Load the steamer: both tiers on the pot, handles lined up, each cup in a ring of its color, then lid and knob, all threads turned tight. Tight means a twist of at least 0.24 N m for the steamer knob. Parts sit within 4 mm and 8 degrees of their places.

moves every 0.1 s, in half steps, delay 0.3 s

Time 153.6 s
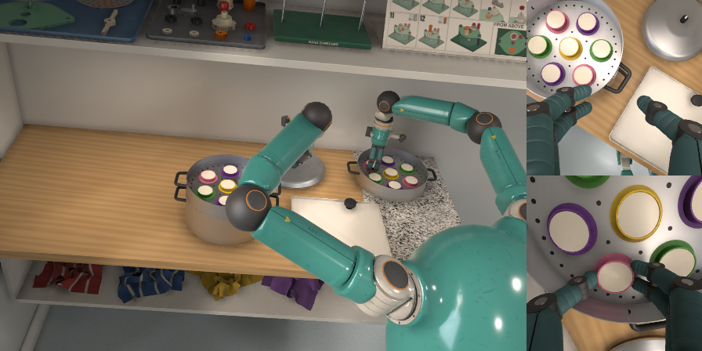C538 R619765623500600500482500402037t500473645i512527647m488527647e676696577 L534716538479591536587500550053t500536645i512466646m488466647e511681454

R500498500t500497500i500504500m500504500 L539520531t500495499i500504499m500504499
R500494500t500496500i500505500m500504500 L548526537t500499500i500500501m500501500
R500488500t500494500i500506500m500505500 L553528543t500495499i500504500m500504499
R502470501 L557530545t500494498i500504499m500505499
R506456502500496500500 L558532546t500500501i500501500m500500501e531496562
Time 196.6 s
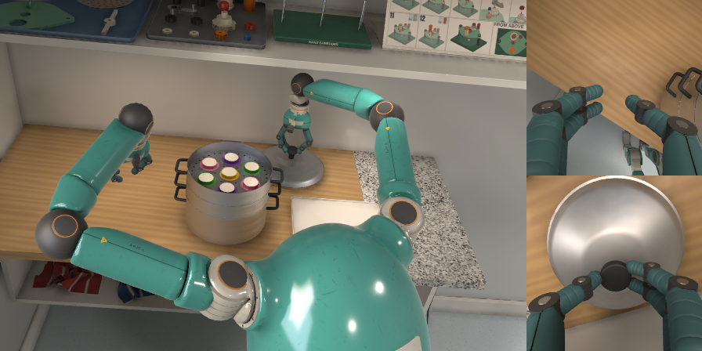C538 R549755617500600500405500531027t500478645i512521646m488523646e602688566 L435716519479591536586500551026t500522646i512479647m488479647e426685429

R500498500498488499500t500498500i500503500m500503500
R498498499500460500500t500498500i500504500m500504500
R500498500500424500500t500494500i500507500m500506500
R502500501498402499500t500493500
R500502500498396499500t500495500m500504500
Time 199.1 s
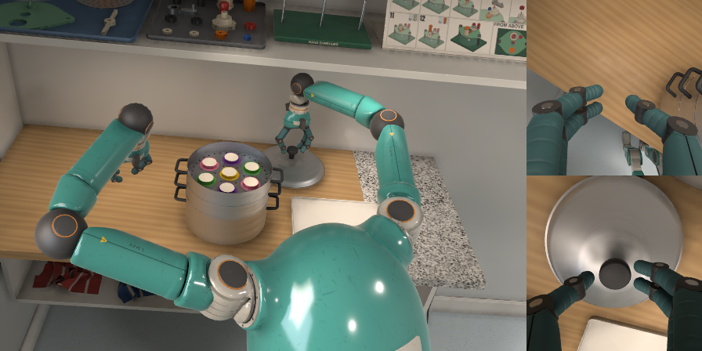C538 R549754617500600500588500548046t500468645i512531646m488531647e604696568 L435716519479591536586500551026t500522646i512479647m488479647e426684429

R500500500499392502500
R500500500500392500500
R500500500498394499500
R498500499497392501500
R500500500499416502500
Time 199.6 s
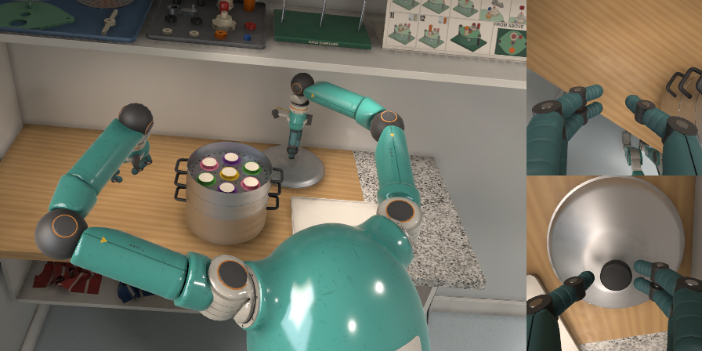C538 R549754617499600500508500600046t500468645i512531646m488531647e605697569 L435716519479591536586500551026t500522646i512479647m488479647e426685429

R502500501500460500500
hold
hold
R500500500500500500500
hold
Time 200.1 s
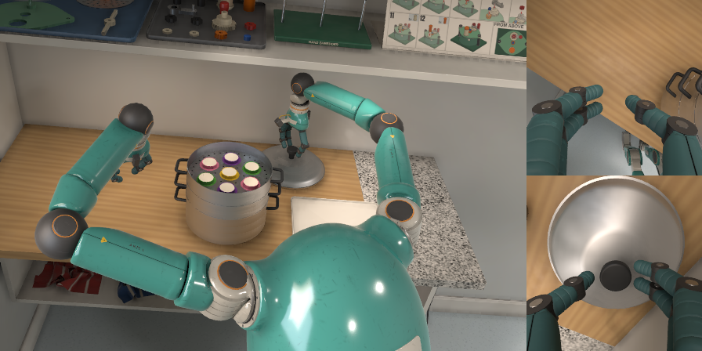C538 R549754617500600500444500583046t500468645i512531646m488531647e605699569 L435716519479591536586500551026t500522646i512479647m488479647e426685429

hold
R500498500500502500500t500508500i500492500m500492500
R500498500500506500500t500511500i500489500m500488500
R500498500500510500500t500511500i500489500m500488500
R500500500500512500500t500511500i500489500
R500500500500518500500t500505498i500497499m500495498
R500502500500530500500t500513494i500492496m500489495
R500504500500560500500t500517492i500488494m500486494
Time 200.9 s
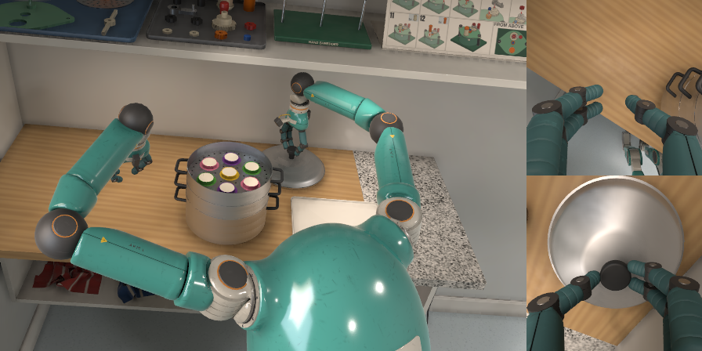C538 R549754617500600500447500585030t500476646i512523647m488523647e605699569 L435716519479591536586500551026t500522646i512479647m488479647e426685429

R500502500503588499500t500514494i500490496m500488496e501488498
R500502500503602499500t500516494i500488496m500486496
R500502500500604500500t500516495i500488497
R500502500500606500500
R500502500501606498500t500517494i500487496m500485496
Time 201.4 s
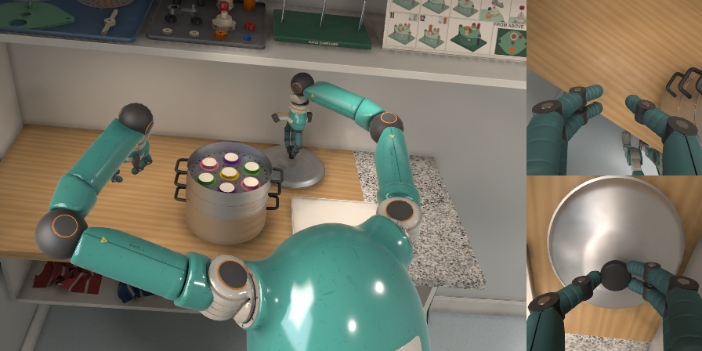C538 R549754617500600500488500599028t500477645i512522646m488522646e605698569 L435716519479591536586500551026t500522646i512479647m488479647e426685429

R500502500501606498500t500519493i500484495m500483495
R500502500501606498500t500521492i500483495m500481494
R500502500503606499500t500522491i500482494e498488499
R500502500503606499500
R500502500502606501500
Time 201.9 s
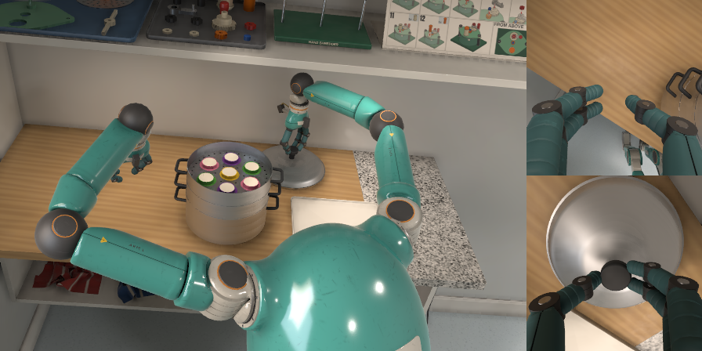C538 R549754617500600500575500566027t500478645i512522646m488523646e604697569 L435716519479591536586500551026t500522646i512479647m488479647e426685429

R500502500500606500500
R500502500500606500500
R500502500501606498500
R498502499501606498500e495488497 Le502500501
R498502499501604498500
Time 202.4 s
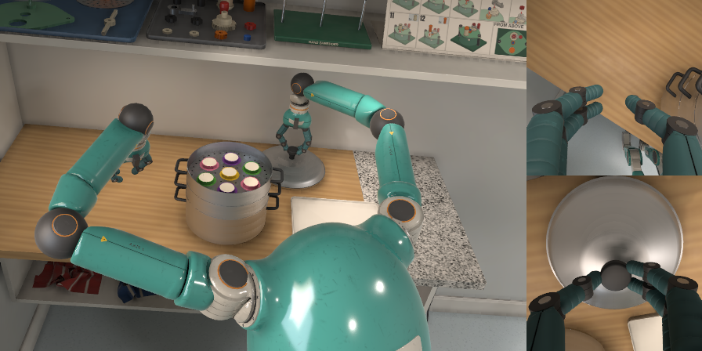C538 R549754618500600500597500474027t500478645i512522646m488522646e604695568 L435716519479591536586500551026t500522646i512479647m488479647e426684429

R498500499502604501500
R498500499502606501500
R500502500501606498500
R500502500501604498500
R500500500500606500500
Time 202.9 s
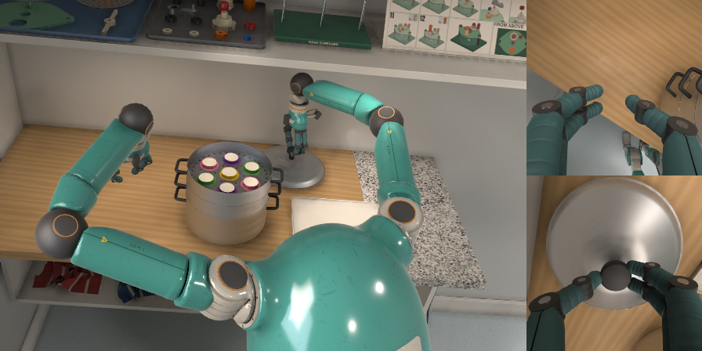C538 R549754618500600500534500406027t500478645i512522646m488522646e603693568 L435716519479591536586500551026t500522646i512479647m488479647e427684429

R500500500502606501500e497488498
R499500502503606499500
R500500500501604498500
R500500500500606500500
R500500500503606499500
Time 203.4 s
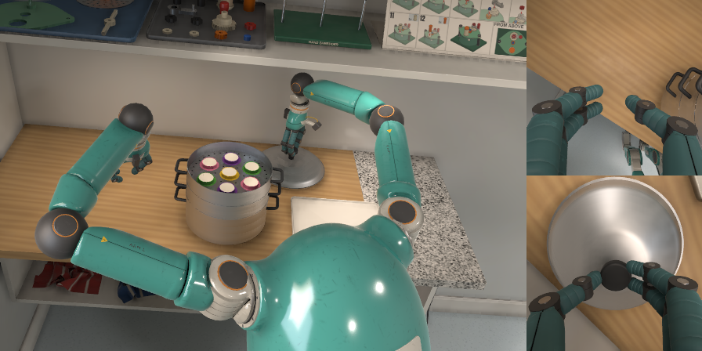C538 R549754617500600500441500420027t500478645i512522646m488522646e603691567 L435716519479591536586500551026t500522646i512479647m488479647e427684429

R502500501503606499500
R500500500500598500500e492488497
R500500500500564500500
hold
R500500500500504500500
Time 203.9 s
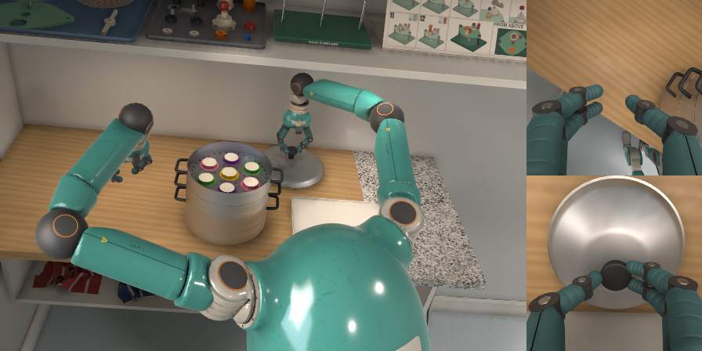C538 R549754617500600500400500503027t500478645i512521646m488522646e602689566 L435716519479591536586500551026t500522646i512479647m488479647e427684429

hold
Rt500517494i500487496m500486496
R500500500500502500500t500506498i500495499m500495499
R500498500t500499500i500501500m500501500
R500498500500494500500t500498500i500502500m500502500
R500500500498476499500t500497500i500503500m500503500
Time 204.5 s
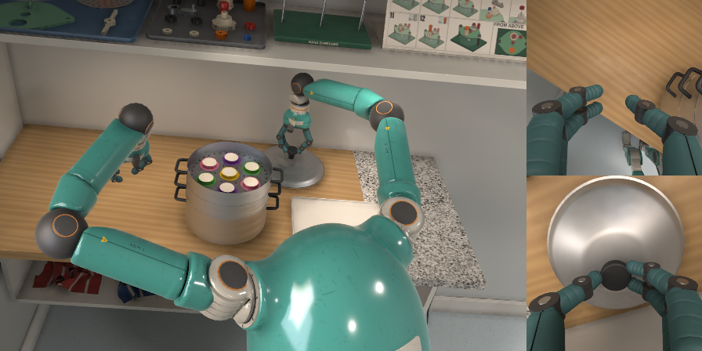C538 R549754617500600500405500531027t500478645i512522646m488522646e602688566 L435716519479591536586500551026t500522646i512479647m488479647e427684429

R500500500498442499500t500497500i500504500m500504500
R500500500500410500500t500494500i500507500m500507500
R500500500500398500500m500505500
R500502500498394499500t500496500
R500500500498394499500
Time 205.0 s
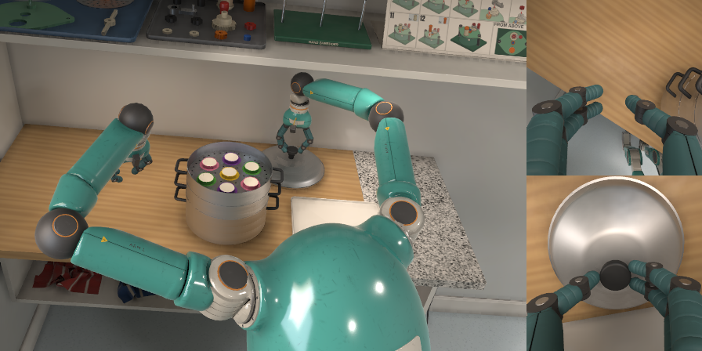C538 R549754617500600499401500511035t500474645i512525647m488526647e601688566 L435716519479591536586500551026t500522646i512479647m488479647e427684429

R500500500497394501500
R500500500499392502500
R500500500499394502500e502502501
R500500500500392500500
R500500500500392500500
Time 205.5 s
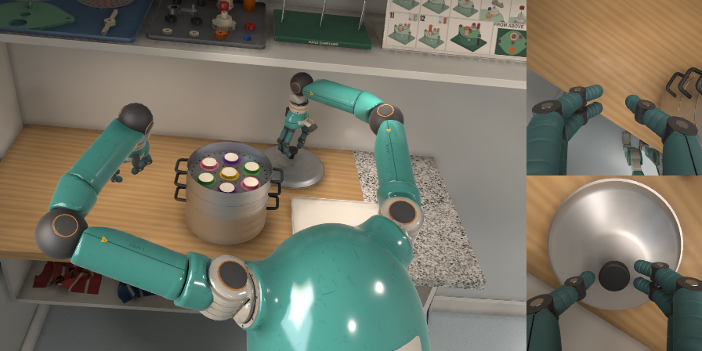C538 R549754617500600499435500424045t500468645i512531647m488531647e602691567 L435716519479591536586500551026t500522646i512479647m488479647e427684429

R500500500498392499500
R500502500498394499500
R500500500499392502500
R500500500499394502500
R500500500498394499500e500504500
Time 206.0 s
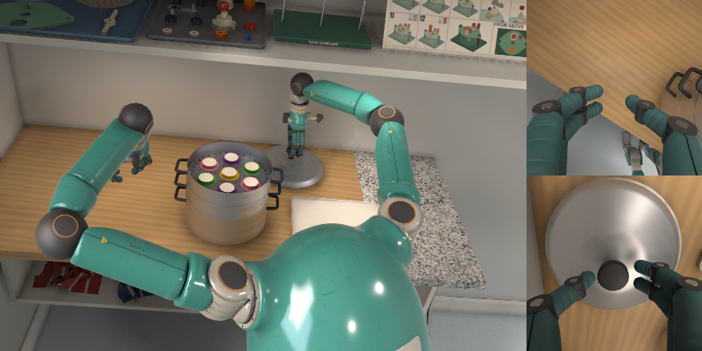C538 R549754617501600500528500404045t500468645i512531647m488531647e603693568 L435716519479591536586500551026t500522646i512479647m488479647e427684429

R500500500498392499500
R498500499499394502500
R500502500499394502500
R502500501500394500500
R500500500498392499500e498502499
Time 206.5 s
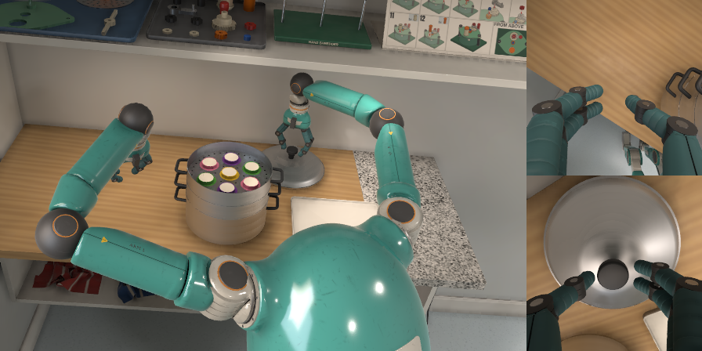C538 R549754617501600500596500471045t500468645i512531647m488531647e604695568 L435716519479591536586500551026t500522646i512479647m488479647e427684429

R498500499497392501500
R500502500497392501500
R503502499500392500500
R500498500500392500500
R500500500497392501500
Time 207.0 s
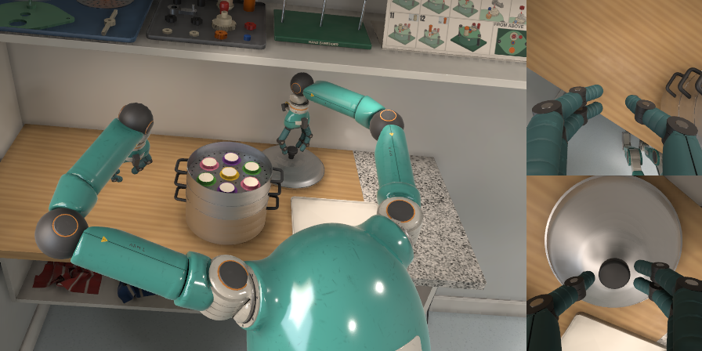C538 R549754617500600500577500564045t500468645i512531647m488531647e604696568 L435716519479591536586500551026t500522646i512479647m488479647e427684429

R500502500497392501500e497498501
R500500500499392502500
R500498500499402502500
R500500500500438500500
R500500500500476500500
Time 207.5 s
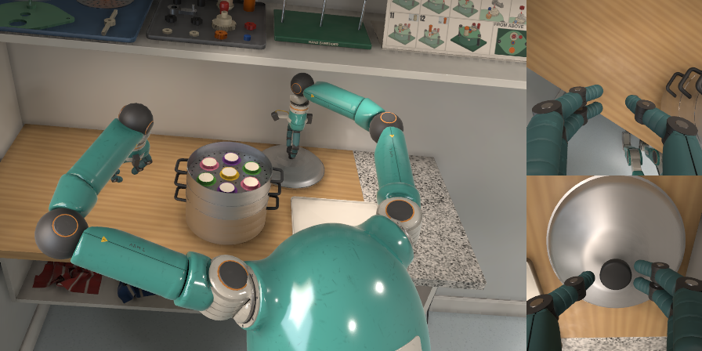C538 R549755617500600499488501599045t500468645i512531647m488531647e604698569 L435716519479591536586500551026t500522646i512479647m488479647e427684429

R500500500500496500500
R500500500
Rt500503500i500496500m500495500
R499500502500504500500t500511500i500488500m500487500
R497500501500506500500t500511500i500488500
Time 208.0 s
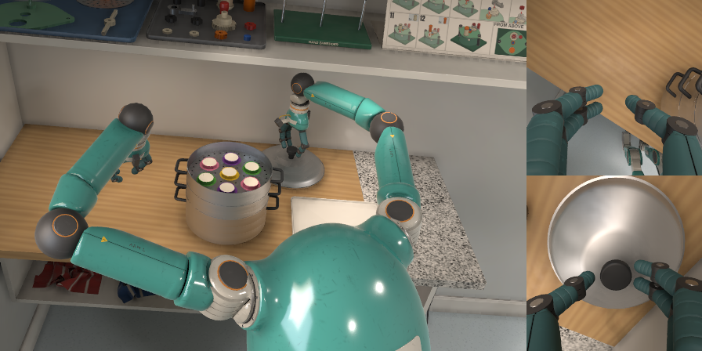C538 R549754617500600500444500583045t500468645i512531647m488531647e605698569 L435716519479591536586500551026t500522646i512479647m488479647e427684429

R498500499500508500500t500511501i500488500m500488500
R500500500500512500500t500503499i500498499m500496498
R500500500500518500500t500512495i500492497m500489496
R500502500500530500500t500521491i500486494m500483493
R500502500500558500500t500517493i500488495m500486494
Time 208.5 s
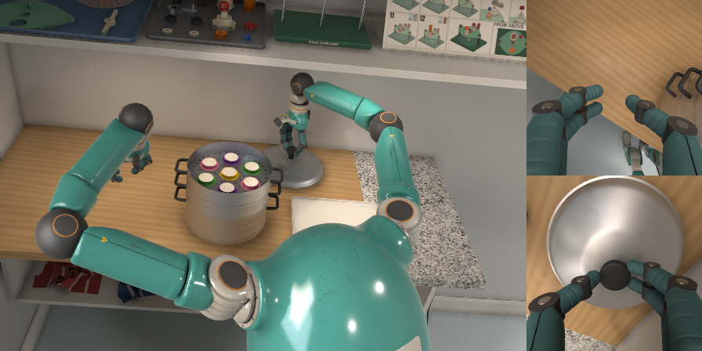C538 R549754617500600500447500585029t500476646i512522647m488522648e604698569 L435716519479591536586500551026t500522646i512479647m488479647e427684429

R500500500501586498500t500515494i500490496m500487495
R500502500501598498500
R500502500503602499500
R500502500503602499500
R500502500502602501500e500490500
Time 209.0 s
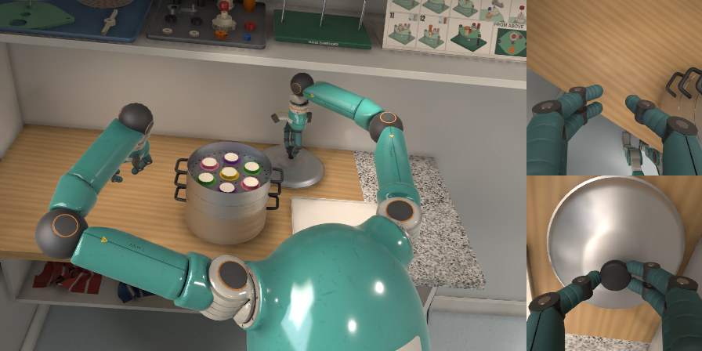C538 R549754617500600500488500599028t500477645i512522646m488522647e604698569 L435716519479591536586500551026t500522646i512479647m488479647e427684429

R500500500500600500500
R500500500501602498500t500514495
R500500500501602498500
R500500500503598499500
R500500500502576501500
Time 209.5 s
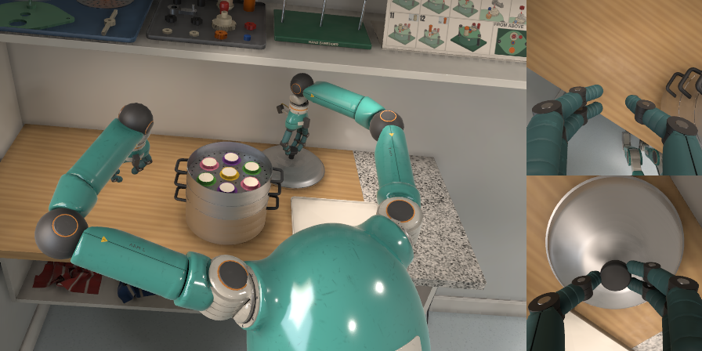C538 R549755617500600500572500569028t500477645i512522646m488522647e604697568 L435716519479591536586500551026t500522646i512479647m488479647e427684429

R500500500500552500500
R500500500500542500500
R500500500501538498500e498494499
R500500500501538498500 Le498506503
R500500500500538500500
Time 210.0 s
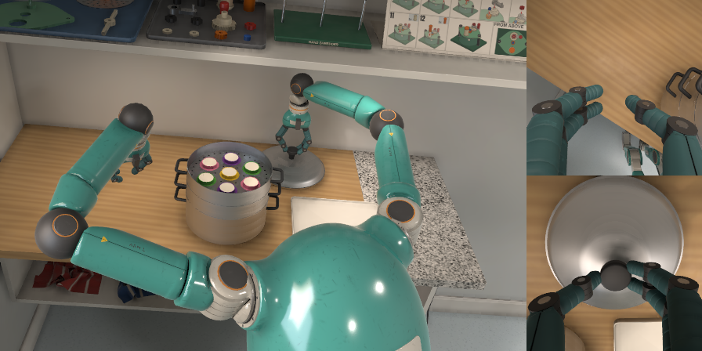C538 R549755618500600500600500500028t500477645i512522646m488522647e604696568 L435716519479591536586500551026t500522646i512479647m488479647e427684429

R500500500500540500500
R500500500500540500500t500516494i500488496m500484495e497492498
R500500500501538498500t500514495i500489497m500486496
R500500500501538498500
R500500500500538500500
